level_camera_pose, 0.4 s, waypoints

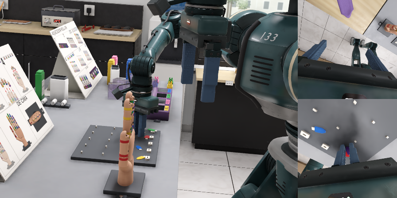R -1 481 1355, 0 100 0, -74 0 68, 12. L 94 181 765, 0 100 0, -19 0 98, 110. Base. Camera 512, 2 27 96, 100 -7 0
R500620589500600500426500568012 L523545441500600500481500598110 B500500500

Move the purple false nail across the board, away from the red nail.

R494616589499600492402501518011
